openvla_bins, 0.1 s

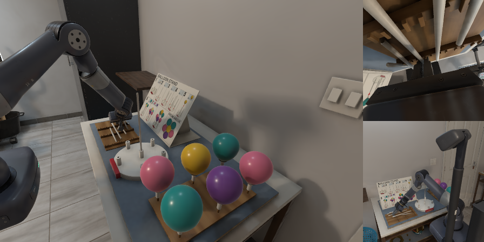R -363 6 996, -42 35 84, -84 19 -51, 6. Base. Camera 1340, 5 -89 -45

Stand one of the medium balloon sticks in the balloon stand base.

128 125 126 128 128 128 0 128 128 128
